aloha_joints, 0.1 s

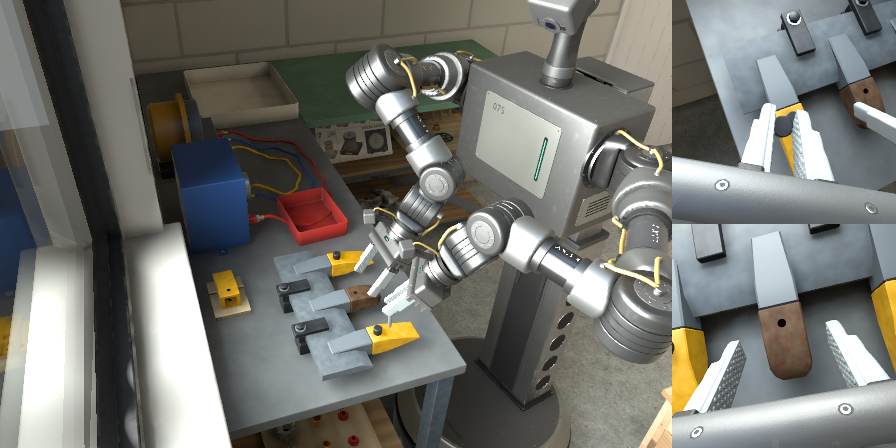R joints 112 -15 -124 113 -70 -17 47, 487 -13 91, 53 -10 -84, -19 -98 0, 72. L joints 87 41 -82 125 -67 -22 -55, 534 137 163, 46 -41 -79, -67 -74 0, 16. Torso joints 741. Base. Camera 1033 759 934, -41 -69 -59, -87 50 2
[1.525, 0.721, -1.424, 2.177, -1.161, -0.383, -0.956, 0.15, 1.950, -0.270, -2.156, 1.971, -1.223, -0.305, 0.827, 0.65, 0.741, 0.000, 0.000, 0.000]

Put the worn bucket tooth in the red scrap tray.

[1.525, 0.722, -1.424, 2.178, -1.161, -0.383, -0.956, 0.01, 1.947, -0.267, -2.157, 1.971, -1.221, -0.309, 0.825, 0.65, 0.741, 0.000, 0.000, 0.000]
